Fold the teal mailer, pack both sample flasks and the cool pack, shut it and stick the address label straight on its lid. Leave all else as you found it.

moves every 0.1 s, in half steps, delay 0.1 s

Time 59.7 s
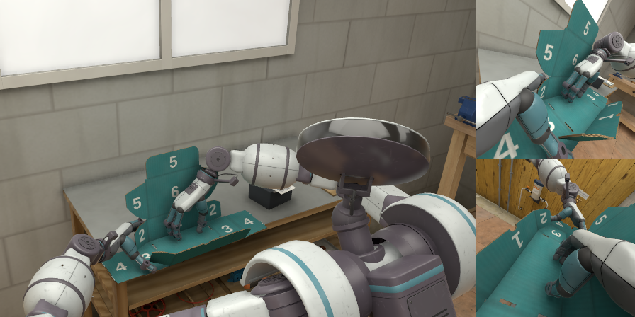C526 R474733587501600496416498446059t522519654i530598655m506599656e604686597 L447735561578558523519513403119t522527643i529353640m506364650e416696412

R504526501513500510500m499500500 Lt500492503i500508504m500506502
R504526501513498513500t497499500e530508502 Lt499492502i500508504m500507502
R501526501508498511500m500499499 Lt499492502i500508504m500507502
R501526504 L500508503t499496501i500504503m500505502
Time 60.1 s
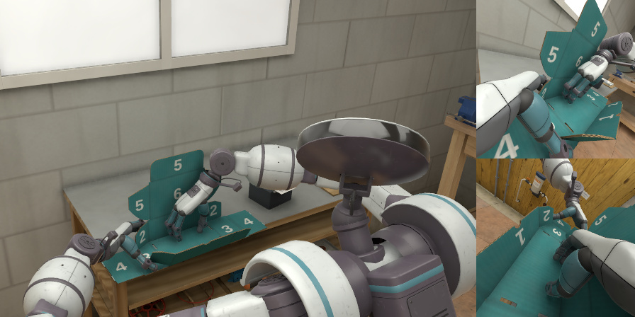C526 R474733587495600507416500446058t522519653i530598654m505599656e608685598 L447735561578558523519513403119t523520647i529359644m506367652e416696412

R500526506499500504500t496498500m500500499 Lt498500500i500501502
Lt498502499i500500501m500504502
Lt497504498i500499499m500503501
Rt497497500 Lt497504498i501498499m501502501
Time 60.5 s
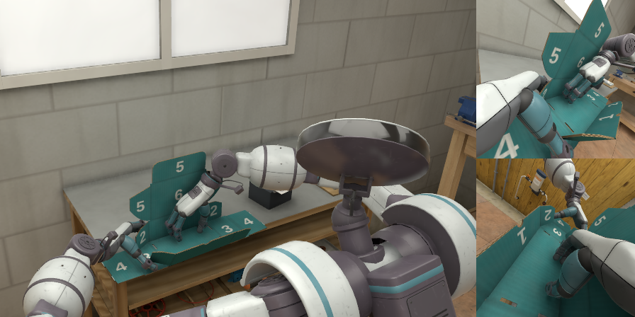C526 R474733586493599509416500446058t522519653i530598654m505598655e609685598 L447735561578558523519513403119t523520647i529359646m505367653e416696412

Lt499504498m500502500
Rt496497500i499501501 Lt499504498m500501500
Rt496497500
Rt496496500 Lt496502499
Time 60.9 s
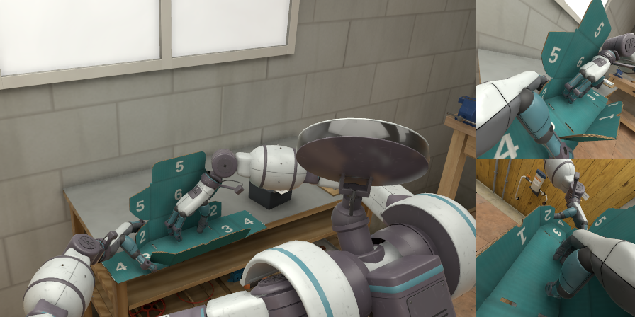C526 R474733586493599509416499446059t522519653i530598654m505598655e609685598 L447735561578558523519513403119t522525645i530357645m505367653e416696412

R500526506501500504500 L501506501t498507497i500495496m501493495
R500526506503500506500 Lt497515492i500489491m501483488
R501526507506500506500t497496500i500502500 L500506500t498517487i500485487m501478484
R501526507504500504500 Lt500512488i500488489m500480484
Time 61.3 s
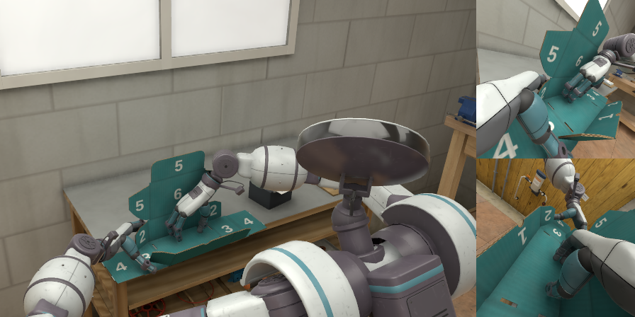C526 R475733586492599510416498446059t521519653i530597655m505598655e610685598 L448735561578558522519512403119t521532642i530352641m506360648e416696412

R501526507504500504500 L499504501t502505493i500491491
R500526506504500504500i500503500 L501504501500498500500i500495494m500495494
L508504503499488499500i500497497m500498498
L516504504499478499500i500501500e496474473
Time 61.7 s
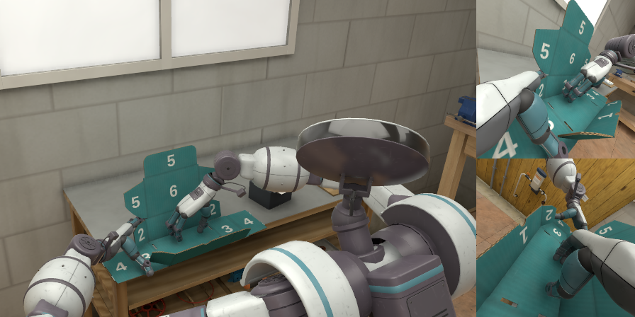C526 R475733586489599513416498446059t521518653i530597655m505598655e612685598 L448735561578558523519513403119t521544630i530338628m506340632e416696411

R500526508t497496501i500503500 L518504504500472497500i500502502e495466472
L520504503500470497500e493460476
Ri500504500 L520504503500470497500i500502503e493460482
L520502506500474497500e490452490
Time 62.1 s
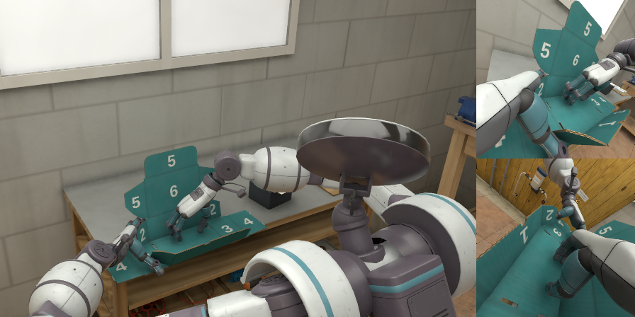C526 R475733586489598514416499446059t521519653i530598654m505598655e612685598 L451735562574557536536512407119t521544630i530339629m506340632e415690406

Rt497495500 L514504506500478497500e490452501
R500526508499498504500 L511504506499484499500i500501501e490454507
L514502503499490499500e496480501
Rt497495500 L514502503499492499500e504518493
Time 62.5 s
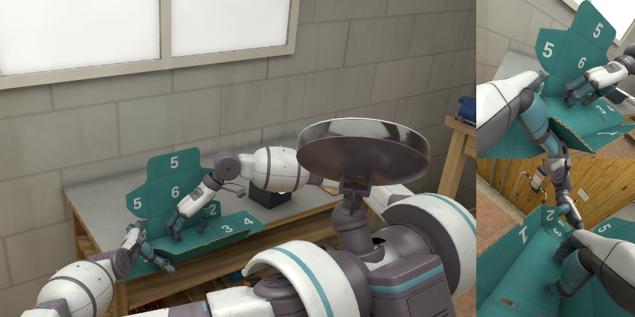C526 R475733586489598515416499445060t521518653i530599654m505598655e612685598 L454735562568556547550511414119t521544630i530340631m506340632e413681406

L507504504501490499500e510540487
Ri501501500 Lt500501500e507528490
hold
Lt501500500i501501501
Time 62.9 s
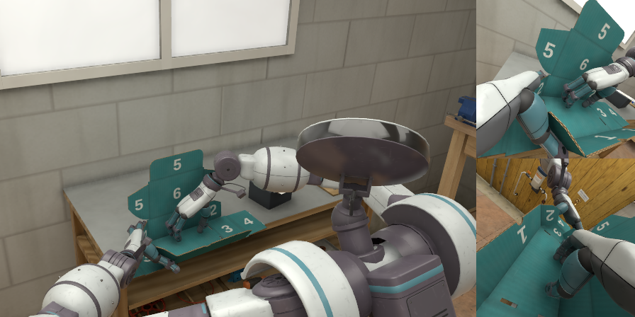C526 R474733586489598515416499445060t521518653i530599654m505598655e612685598 L456735562566555552555512417119t521545630i529340630m506340632e414685404

hold
Ri500500501
L497504503499500504500t502500500
L496508499501502507500i501501500
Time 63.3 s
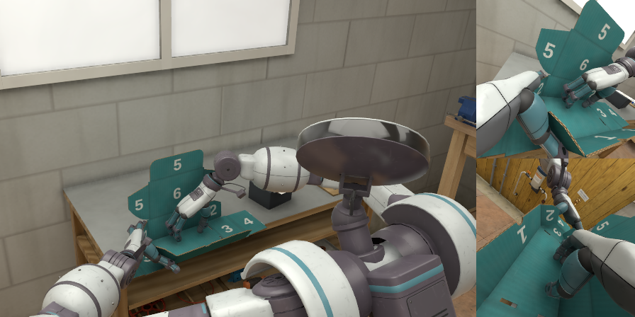C526 R474733586489598515416499445060t522518653i530599654m505598655e612685598 L456735562566555552555512417119t521545630i530340631m506340632e414685404

L499510499503500509500t502499500
L500512503501498507500t501499500
L504512507499494504500
L504512507499494504500
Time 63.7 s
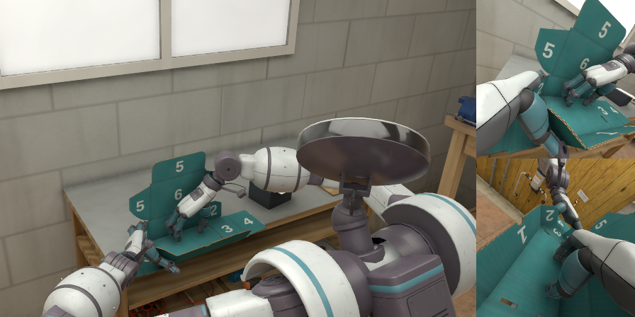C526 R474733586488598514416498445060t521518653i530599655m505598655e612685598 L456736562563557552554515418119t522544630i530341630m506340632e415687402

L503512506500494503500t500501499
hold
Ri500500499
Lt500501499
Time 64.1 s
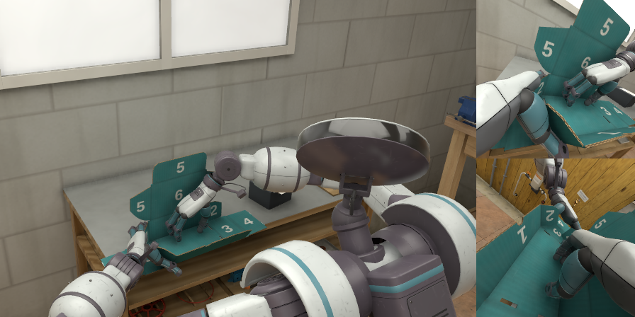C526 R474733586488598514416498445060t521518653i530598655m505598655e612685598 L457737562560558555557517420119t522544630i531340630m506340632e417693401

hold
L499502507499500499500m500503503
Ri500499501 L496496510494502494500i499500500m500507506
L491490514492502491500m500510509
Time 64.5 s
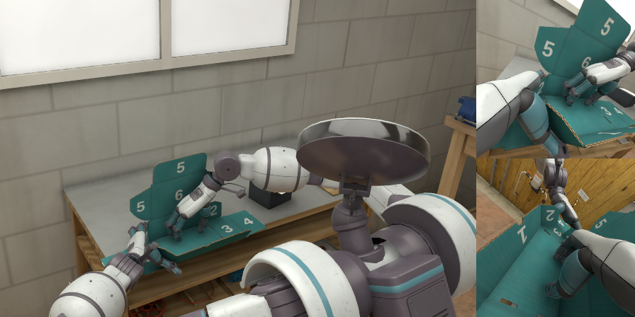C526 R474733586489598515416499445060t521518653i530599654m505598655e612685598 L457737562560558555557516420119t522544630i531341630m506340632e417693401

L487486515490502487500m500511509
Rt496496501i501499500 L489488514492500489500m500511509
L490492510494500494500m500511508
Lt501499501m500511508
